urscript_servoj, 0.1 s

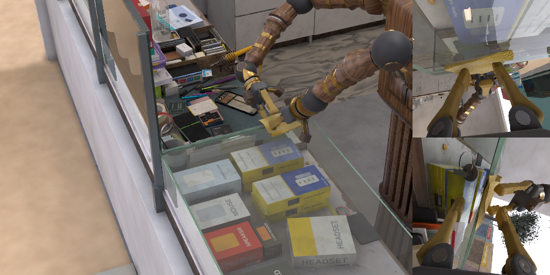R joints 73 55 73 80 -3 -59 -30, 471 -190 140, 0 97 -24, 0 24 97, 64. L joints 116 -8 37 93 -115 7 56, 462 -137 164, 14 -65 -74, 98 21 0, 45. Torso joints 439. Camera 1175 1350 1365, -24 -76 -61, -94 34 -5
servoj([1.2731, 0.9513, 1.2824, 1.3902, -0.0538, -1.0262, -0.5156]) # right
rq_move(91) # right
servoj([2.0263, -0.1335, 0.6391, 1.6184, -2.0147, 0.1151, 0.9837]) # left
rq_move(139) # left
set_torso([0.439])

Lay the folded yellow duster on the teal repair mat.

servoj([1.2722, 0.9438, 1.2833, 1.3971, -0.0526, -1.0121, -0.5144]) # right
servoj([2.0224, -0.1605, 0.6320, 1.5940, -2.0030, 0.1246, 0.9914]) # left
set_torso([0.440])
